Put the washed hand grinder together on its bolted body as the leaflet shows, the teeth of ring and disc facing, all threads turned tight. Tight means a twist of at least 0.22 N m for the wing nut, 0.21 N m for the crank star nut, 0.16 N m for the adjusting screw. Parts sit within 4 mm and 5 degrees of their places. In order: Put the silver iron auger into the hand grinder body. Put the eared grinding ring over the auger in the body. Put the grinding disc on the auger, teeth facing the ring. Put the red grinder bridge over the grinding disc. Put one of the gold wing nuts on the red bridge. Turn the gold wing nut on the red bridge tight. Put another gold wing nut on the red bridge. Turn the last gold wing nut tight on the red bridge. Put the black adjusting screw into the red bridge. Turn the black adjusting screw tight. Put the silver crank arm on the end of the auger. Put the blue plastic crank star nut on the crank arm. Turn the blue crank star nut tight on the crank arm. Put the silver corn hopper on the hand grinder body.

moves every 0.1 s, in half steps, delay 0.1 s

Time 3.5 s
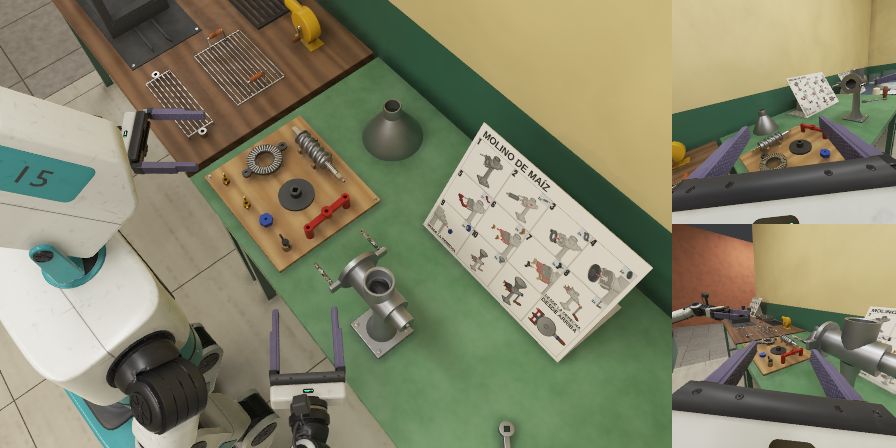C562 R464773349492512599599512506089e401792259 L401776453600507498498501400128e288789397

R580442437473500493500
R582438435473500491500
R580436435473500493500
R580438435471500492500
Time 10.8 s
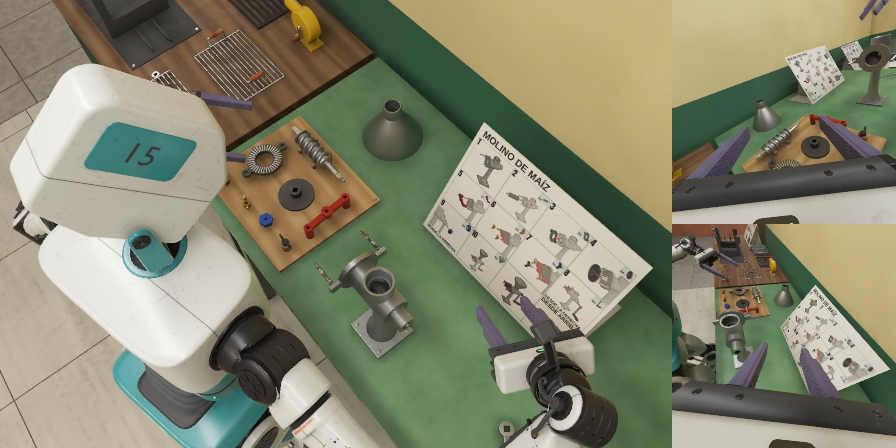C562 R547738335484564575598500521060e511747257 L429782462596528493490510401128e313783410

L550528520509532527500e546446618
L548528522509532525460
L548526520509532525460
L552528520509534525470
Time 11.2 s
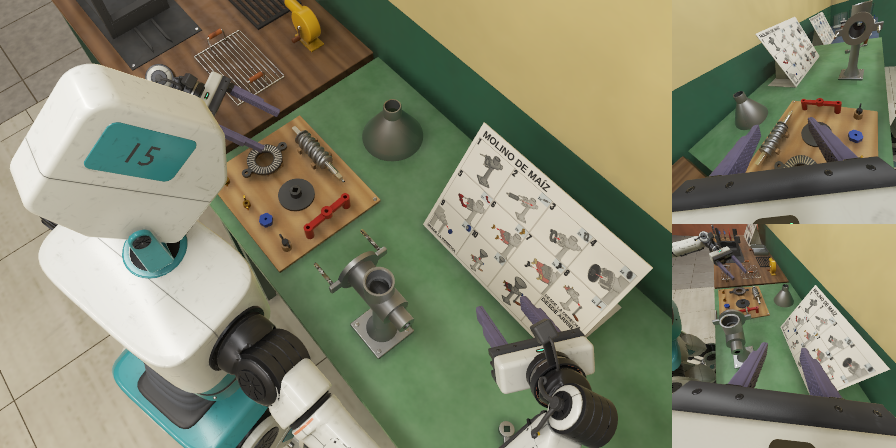C562 R547738335484564575598500521060e511747257 L440788466584548472463511408088e324773436

L558530523509540525500
L560528523509542525500
L554524523507540525500
L544520519506534521500
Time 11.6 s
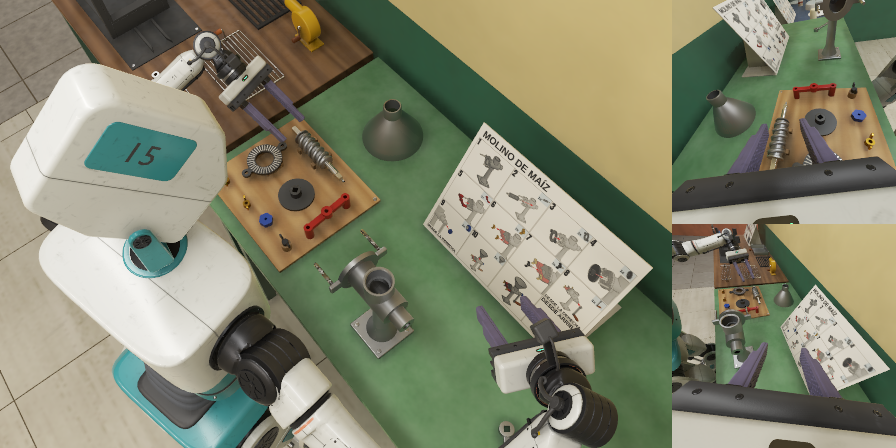C562 R547738335484564575598500521060e511747257 L452794471561563453435507424058e352769451

L532514516504524515500
L523510511503516510500
L515508508503510506500
L509504505502506504500
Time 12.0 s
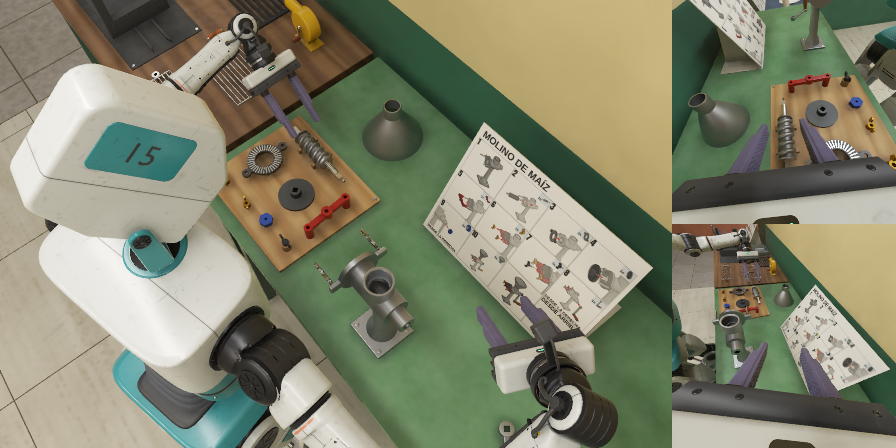C562 R547738335484564575598500521060e511747257 L458797474545570444422500437058e376758456

hold
hold
hold
hold
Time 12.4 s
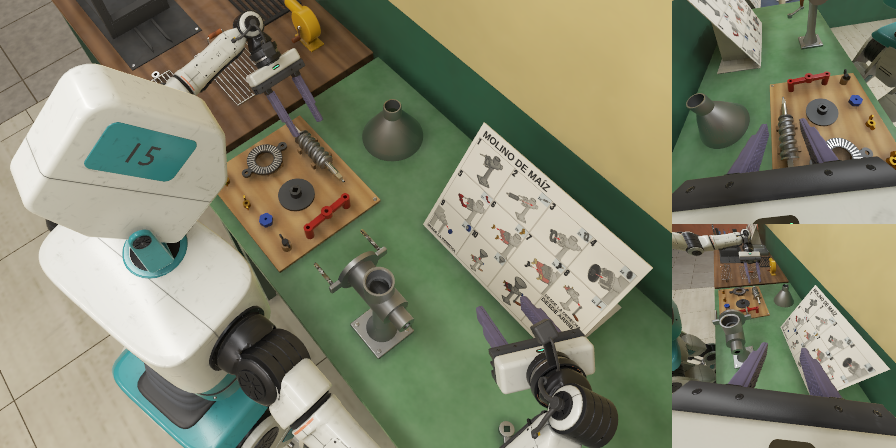C562 R547738335484564575598500521060e511747257 L459797474543571444421500439058e380756456

hold
L503530494
L505560489502502498500
L508570487
L505562491
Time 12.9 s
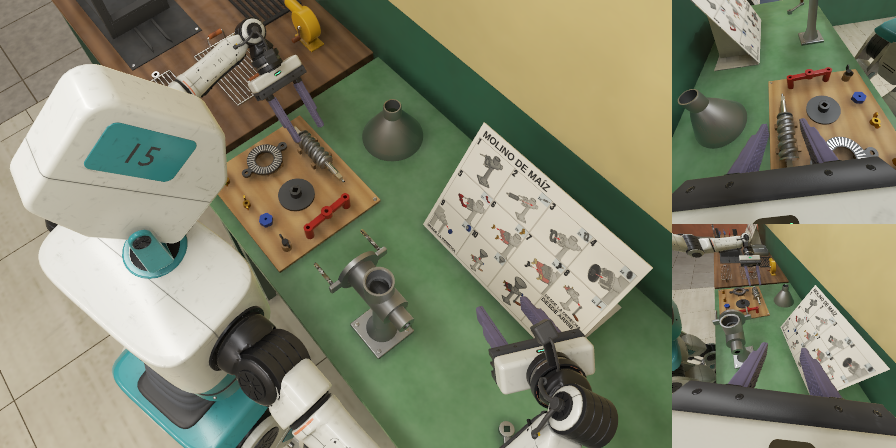C562 R547738335484564575598500521060e511747257 L459804473543571444421500439058e380759455

L503554494
L502544500
L500530500
L500520500
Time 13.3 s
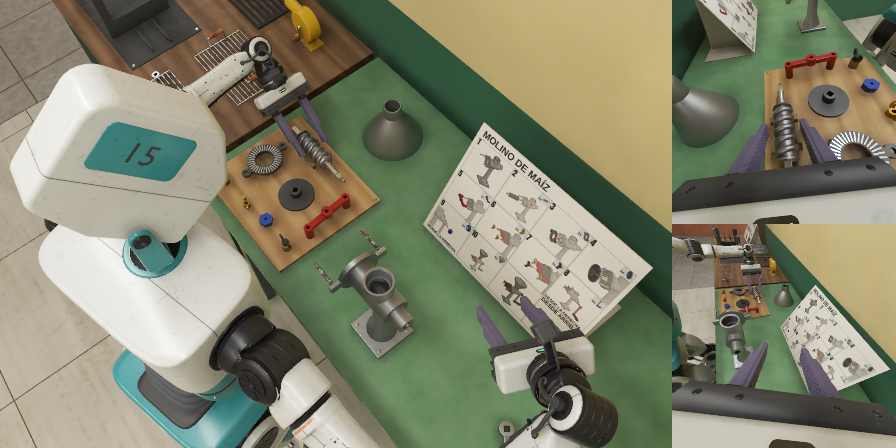C562 R547738335484564575598500521060e511747257 L460816472543571444421501439058e382762453

hold
hold
L500500502500500500460
L500500502500500500460
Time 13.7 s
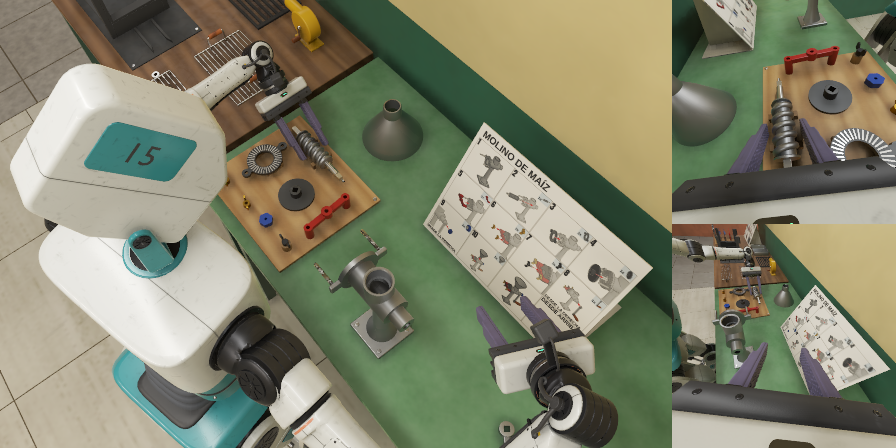C562 R547738335484564575598500521060e511747257 L460818472543571444421501439058e382763452

L500500500500500500460
hold
L500500500500500502460
L500500500500500500490
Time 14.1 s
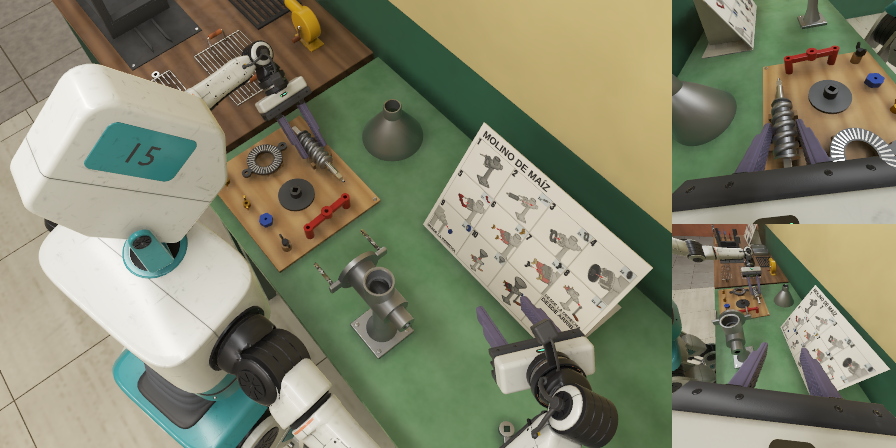C562 R547738335484564575598500521060e511747257 L460818472543571444421501439043e383763452

L500500500500500500490
L500500500500500500490
hold
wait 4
L500480500
